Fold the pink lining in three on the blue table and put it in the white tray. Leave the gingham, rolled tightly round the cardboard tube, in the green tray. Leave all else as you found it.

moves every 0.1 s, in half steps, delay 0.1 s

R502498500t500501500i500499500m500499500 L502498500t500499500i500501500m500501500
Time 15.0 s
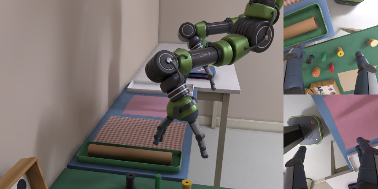C520 R564616601500600500416500554126t500425646i512574647m488574647e634540616 L531616460500600500584500446126t500575645i512426647m488426647e589545512

R502498496502504502500t500509500i500491500m500491500 L482500513496492510500t500491500i500509500m500509500
R499498486506512504500t500512500i500488500m500488500 L449502532493478526500t500488500i500512500m500512500
R497498478508518506500t500511500i500489500m500489500 L422502551490466540500t500489500i500511500m500511500
R497498474508522508500t500510499i500490499m500490499 L412500560490460546500t500489500i500511500m500511500
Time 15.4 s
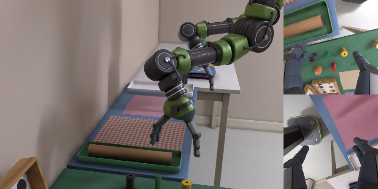C520 R564616600499600502418498558112t500435646i512564647m488564647e634540616 L525617463492600497587506452113t500566646i512436647m488436647e590545513

R497496472508522508500t500511500i500489500m500489500 L416496563494456546500t500489500i500511500m500511500
R499496472506524508500t500511500i500489500m500489500 L423492565496454546500t500489500i500511500m500511500
R499494470506524506500t500512500i500488500m500488500 L429488569500450544500t500489500i500511500m500511500
R501494470504524506500t500511500i500489500m500489500 L437486571504448540500t500489500i500511500m500511500
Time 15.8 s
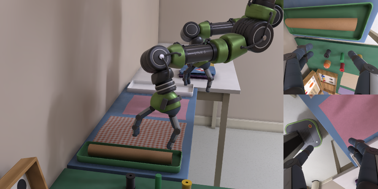C520 R563615595496600508427492568088t500447646i512552647m488552647e636541614 L510616473467594487592529475088t500553646i512448647m488448647e591546516

R503492470504524506500t500511500i500489500m500489500 L445484574508446538500t500489500i500511500m500511500
R505494468504524506500t500511500i500488500m500488500 L453484574511446536500t500489500i500511500m500511500
R505492468502526506500t500512500i500488500m500488500 L463484578513446531500t500489500i500512500m500512500
R507492466502526504500t500512500i500488500m500488500 L473484579517444527500t500488500i500512500m500512500
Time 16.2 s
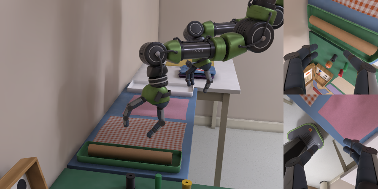C520 R563614589494599511438487578061t500460646i512539647m488539647e639542612 L499614486453585477587550506063t500541646i512460647m488460647e593546520

R507490466500526504500t500505499i500497499m500497499 L481486581521444523500t500496499i500503499m500503499
R509490466500524504500t500516496i500487497m500487497 L487488583523442519500t500484496i500512498m500512498
R509490464498524504500t500504499i500497499m500497499 L497490586525442515500t500497499i500502499m500502499
R511490464498524502500t500516496i500488498m500488498 L506490590526442511500t500485496i500512498m500512498
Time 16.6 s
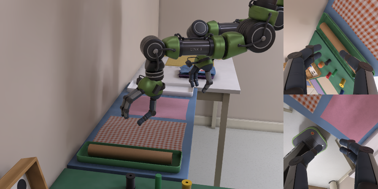C520 R564613583494599513451485586038t500473644i512528645m488528645e642543611 L495612500451582470571557540040t500528644i512471646m488471646e595547523

R512490461498526502500t500496502i500502502m500502502 L516492593530444507500t500502502i500499501m500499501
R515490463496526500500 L522492595532444503500t500503502i500499501m500499501
R514488461496526500500 L530494599532444499500
R514486461494524500500i500502500m500502500 L536494601534444493500
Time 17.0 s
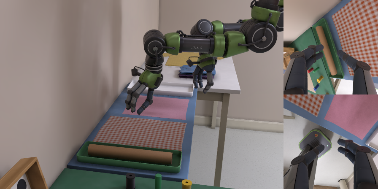C520 R565611577495599513465486593036t500473645i512527647m488527647e644544610 L498611516459585469549550571037t500527645i512473646m488473646e598548525

R516488461494524500500 L544494604534446489500
R518488461494524500500 L548492606535448485500
R518488461492524498500 L556492610535450481500
R518484459492524498500 L562490612535452477500
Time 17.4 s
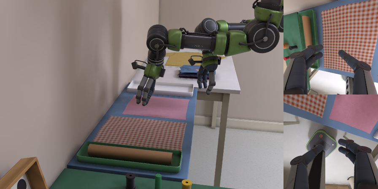C520 R568610570497599510479489597039t500471646i512527646m488527646e647545610 L505610535474594476525531592040t500529646i512472646m488472646e601548527

R520484459492524496500 L567484613535454473500
R520484459492524496500 L571480613535456469500
R519488467492518496500 L560482590529466473500
L538488551517480483500
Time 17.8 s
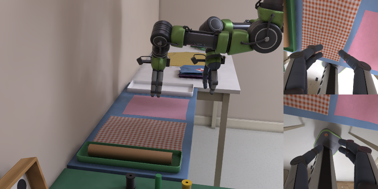C520 R571607562500600506494494600039t500471646i512528646m488528646e649545609 L517608555495599491502509600040t500529646i512472647m488472647e604548527

hold
R502498498 L504498504502498498500
hold
hold
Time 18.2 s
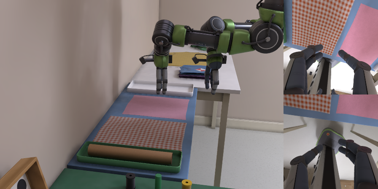C520 R571607561501600504496496600039t500471646i512528646m488528646e650545609 L520607559501600496496504600040t500529646i512472647m488472647e606549528

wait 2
R504498502 L504496500
hold
R504498502
hold
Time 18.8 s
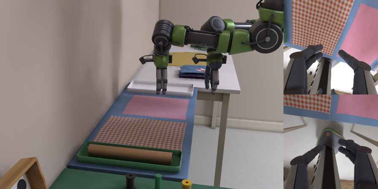C520 R572606561501600504496496600039t500471646i512528646m488528646e650545609 L520607559501600496496504600040t500529646i512472647m488472647e605549528

hold
B501500498
B509502488
B522505472
L498500504 B535508455
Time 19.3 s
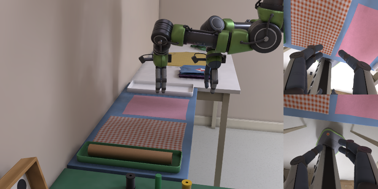C520 R570606563501600504498496600039t500471646i512528646m488528646e650545610 L519606562501600496499504600040t500529646i512472647m488472647e604549529

B543509444
B546509442
B541508448
B530506461
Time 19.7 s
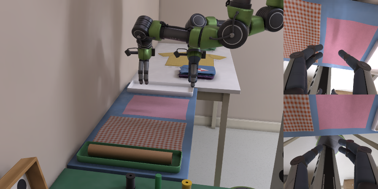C520 R553607585502600504514496599039t500471646i512528646m488528646e641545617 L502607593501600496515504599040t500529646i512472647m488472647e584548544

B514503479
hold
hold
hold
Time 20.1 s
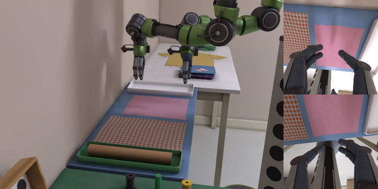C520 R550606593502600503520497598039t500471646i512528646m488528646e639546622 L500606603500600496520504598040t500529646i512472647m488472647e576549552

hold
hold
hold
hold
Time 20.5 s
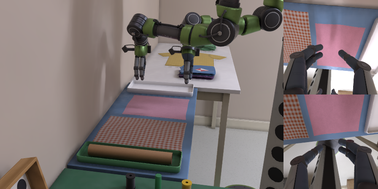C520 R550606593502600503520496598039t500471646i512528646m488528646e638545621 L500607603500600496520504598040t500529646i512472647m488472647e575548552

hold
hold
hold
hold
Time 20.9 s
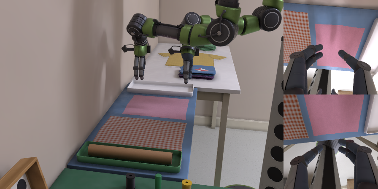C520 R550606593502600504520496598039t500471646i512528646m488528646e638546621 L500606603500600496520504598040t500529646i512472647m488472647e576549553

hold
R500502502 L500502502
R502510500e500512500 L502510500e500512500
R504526498e500530500 L506526498e500530500
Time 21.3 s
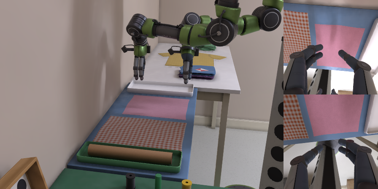C520 R550607593502600503520496598039t500471646i512528646m488528646e638545621 L500607603500600496520504598040t500529646i512472647m488472647e575548553

R506546498e500546500 L506544498e500546500
R504558500e500552500 L504558500e498552500
R502562500e498552500 L502560500e498552500
R502558502e498552500 L500556502e498552500
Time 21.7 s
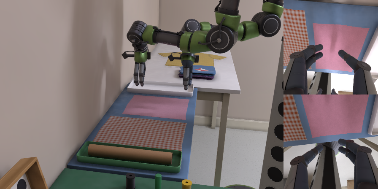C520 R551615593502600504520496598039t500471646i512528646m488528646e638552621 L500615603500600496520504598040t500529646i512472647m488472647e576555552

R502552500e500552500 L502552500e498552500
R504544500e500552500 L502544500e500552500
R504530500e500546500 L504530500e500546500
hold
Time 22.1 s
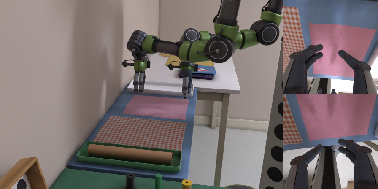C520 R550624593502600503520496598039t500471646i512528646m488528646e638561621 L500624603500600496520504598040t500529646i512472647m488472647e575564553

hold
hold
R502500500
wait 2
R488532494 L478532497
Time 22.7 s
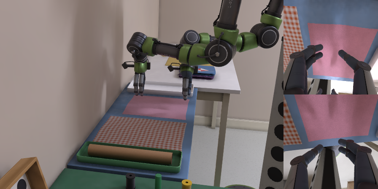C520 R550625593502600503520496598039t500471646i512528646m488528646e638564621 L500625603500600496520504598040t500529646i512472647m488472647e576567552

R476564491500500502500 L458564494
R470584489 L450582492500498502500
R476580493 L458578494
R486568495 L476566495
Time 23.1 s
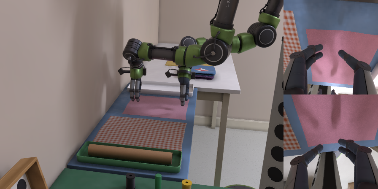C520 R547634592502600504520496598039t500471646i512528646m488528646e634563620 L495634602500600496520504598040t500529646i512472647m488472647e570567554

R496554498 L492552498
R504534500 L502532498
hold
Rt500497501 L504520496t500503501
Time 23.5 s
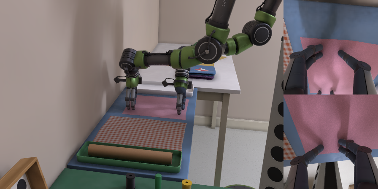C520 R544642591500600503519497598037t500473644i512528646m488528646e629561620 L491642602499600497519503598038t500527645i512472647m488472647e566566556

R504518504504500498500
Rt500496501i500501500
Rt500496502 Lt500504502
Rt500500502i500497500m500497500 Lt500499502i500504500m500504500
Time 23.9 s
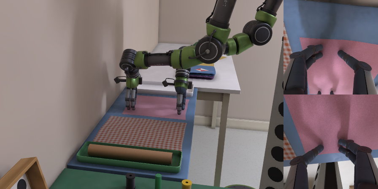C520 R544642591500600502520498598037t500473644i512527646m488528646e629561620 L491642602499600498519502598038t500527644i512472646m488472646e566566556

R506514504t500502502i500496501m500496501 L504516496t500498501i500505500m500505500
R504512504 L504514496t500497501
Rt500498501i500495500m500496500 L504514496t500502501i500505500m500505500
Ri500494500m500494500 L504512496496500500500i500505500m500505500
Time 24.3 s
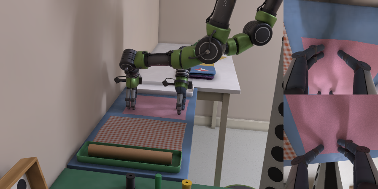C520 R544642591500600502520498598034t500474645i512525647m488525647e629561620 L491642602499600498519502598033t500526645i512476646m488476646e566566556

Ri500494500m500494500 Li500505500
Ri500494500m500495500 Li500505500m500505500
Ri500494500m500495500 Li500505500m500505500
Ri500494500m500495500 Li500505500
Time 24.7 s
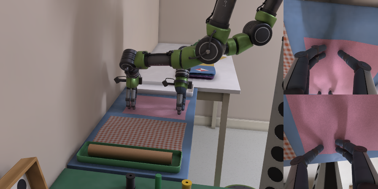C520 R544642591500600503519497598029t500473645i512519647m488519647e629561620 L491642602499600498519502598029t500527645i512482647m488481646e566566556

Ri500494500m500495500 Li500505500m500505500
Ri500494500m500495500 Li500505500m500505500
Ri500495500m500495500 Li500505500m500505500
Ri500495500m500495500 Li500505500m500505500
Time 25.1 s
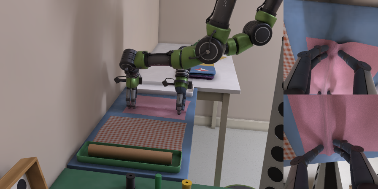C520 R544642591500600503519497598023t500473645i512513647m488514647e629561620 L491642602499600498519502598024t500527645i512487647m488486647e566566556

Ri500495500m500495500 Li500505500m500505500
Ri500495500m500495500 Li500505500m500505500
Ri500495500m500495500 Li500505500m500505500
Ri500495500m500495500 Li500505500m500505500
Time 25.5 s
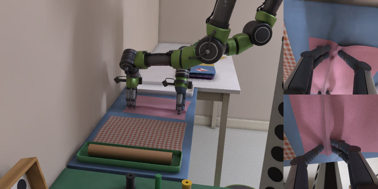C520 R544642591500600503519497598018t500473645i512507647m488508647e629561620 L491642602499600498519503598019t500527645i512492647m488490647e566566556

Ri500495500m500495500 Li500505500m500505500
Ri500495500m500495500 Li500505500m500505500
Ri500498500m500498500 Li500504500m500505500
Rt500506499i500495498m500496498 Lm500505500
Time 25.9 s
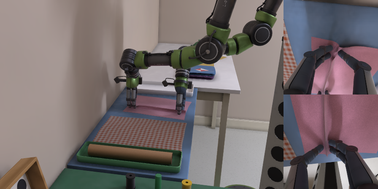C520 R544642591500600503519497598012t500473645i512502647m488502646e629561620 L491642602499600498519503598014t500527645i512498647m488495647e566566556

Rt500514496i500491495m500491495 L504514498t500497500i500503499m500503499
Rt500519494i500487493m500487493 Lt500489498i500508496m500507496
Ri500489494 Lt500482494i500512493m500511493
Rt500511497m500492496 Lt500482494i500512493m500512493
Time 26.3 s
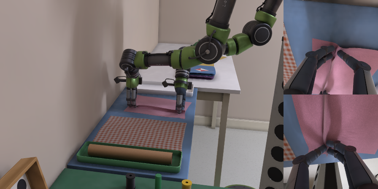C520 R544643591500600503520497598000t500482642i512497644m488496643e629561620 L491642602499600498519502598004t500523644i512503645m488501645e566566556

Lt500488496i500509495m500509496
Li500508496
R506508502i500491496
Rm500492496
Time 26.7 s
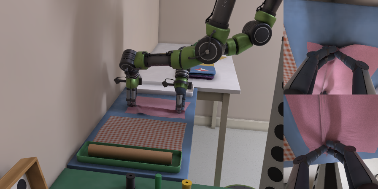C520 R544643591500600503520497598000t500483642i512496644m488496643e629561620 L491643602499600497519503598000t500518642i512506643m488504643e566566556

Rt500511497 Lt500489497
R506506502i500490495 L504506496
R506492506 L503492484
R508476508m500491496 L501476472m500508496
R504460500t500512496 L496458460t500489496m500507497
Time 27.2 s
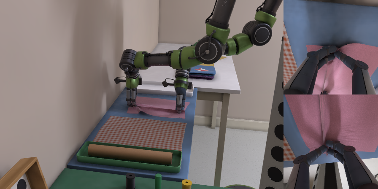C520 R545643591500600503520497598000t500483642i512496644m488496643e629561620 L491643601499600497519503598000t500517642i512505644m488506642e566566556

R501450484i500490495m500490495 L494448456
R499450466 L494448450t500489496
R496454458 L494454452
R495468466 L497468464m500505497
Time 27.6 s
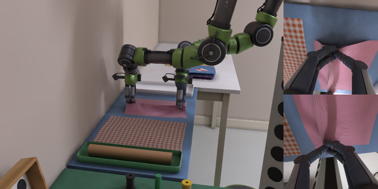C520 R545635589501600504520496598000t500483643i512495644m488496644e631562619 L490635594499600497519504598000t500516642i512505644m488508642e569567553

hold
hold
hold
hold
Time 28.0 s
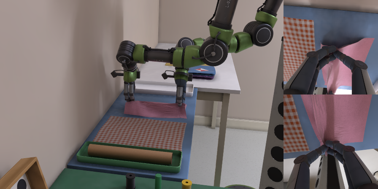C520 R544632585501600504520496598000t500483643i512495644m488496644e630562618 L489632589499600496519504598000t500516642i512505644m488508642e569567553

R504498500
hold
hold
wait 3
R507490528484500503500 L507486530486500503500
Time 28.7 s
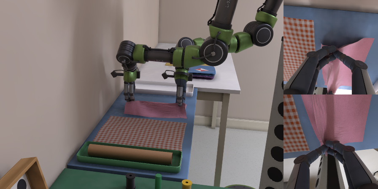C520 R544631585501600504520496598000t500483643i512495644m488496644e630562618 L489631590499600496519504598000t500516642i512505644m488508642e569567553

R512482556470500507500 L512476558470500505500
R517484579460500510500 L517474579460500508500
R519492583458500510500 L519482583456500510500
R519508581458500508500 L519500581458500510500
